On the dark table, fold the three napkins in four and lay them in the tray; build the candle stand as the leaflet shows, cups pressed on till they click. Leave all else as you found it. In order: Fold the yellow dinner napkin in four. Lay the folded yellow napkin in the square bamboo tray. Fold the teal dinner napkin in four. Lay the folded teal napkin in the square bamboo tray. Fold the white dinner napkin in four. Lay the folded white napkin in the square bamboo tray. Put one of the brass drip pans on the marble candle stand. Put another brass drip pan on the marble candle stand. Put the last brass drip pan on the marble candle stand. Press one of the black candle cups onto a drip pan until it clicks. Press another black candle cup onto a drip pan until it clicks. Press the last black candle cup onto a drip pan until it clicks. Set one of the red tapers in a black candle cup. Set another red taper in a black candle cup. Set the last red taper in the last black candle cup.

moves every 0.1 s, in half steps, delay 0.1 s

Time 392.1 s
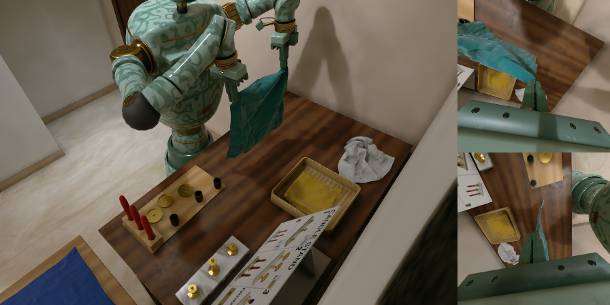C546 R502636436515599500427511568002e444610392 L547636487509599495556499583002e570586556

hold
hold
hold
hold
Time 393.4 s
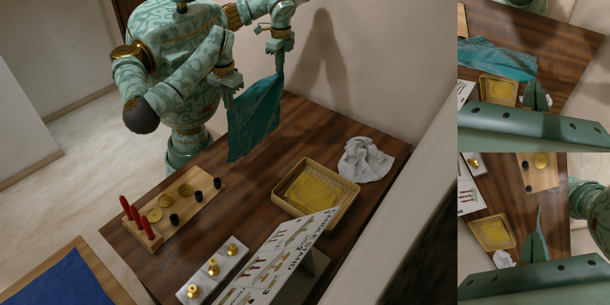C546 R498646438509600499427508568002e443613391 L545644490508600497568497574002e572591557

R533536470497500497500 L533534470497500497500
R537532466496498496500 L537532466496500496500
R534534466496500496500 L535534468495500494500
R533538468495500494500 L534538469495500494500
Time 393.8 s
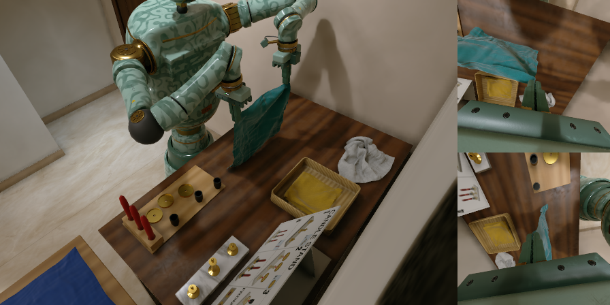C546 R505654432511599497427510567002e444623392 L551653484509599495568497574002e574598554

R531540472495500494500e502554509 L532540473495500494500
R530542473493500493500e506554513 L531542475493500493500
R530544473493500493500e502556514 L530544473493500493500
R530544473495500494500e504554516 L530544473493500493500
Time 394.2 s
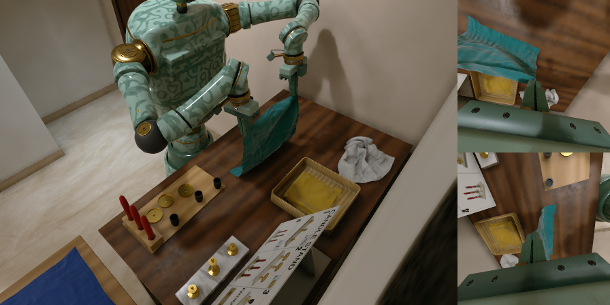C546 R512663425515599493427516567002e445633393 L558662478514599491567497574002e576605551

R528544472495500494500 L530542473493500493500
R528544472493500493500 L530542473495500494500
R530544473493500493500 L530542473495500494500
R530542473493500493500 L530542473495500494500
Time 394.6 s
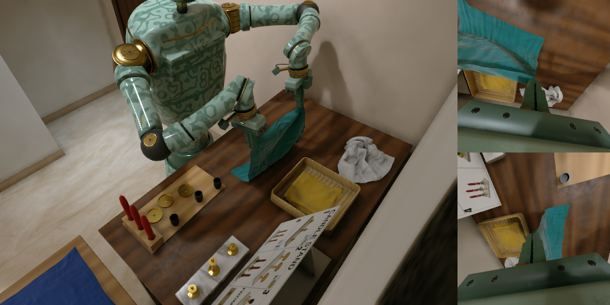C546 R518673419520597489428522566002e445645397 L565672471518598488567497574002e576612548

R530542473495500494500 L529542476495500494500
R528542474495500494500 L528540477495500494500
R527538476495500494500 L525538477495500494500
R518528481495500494500e502530520 L519528482496500496500
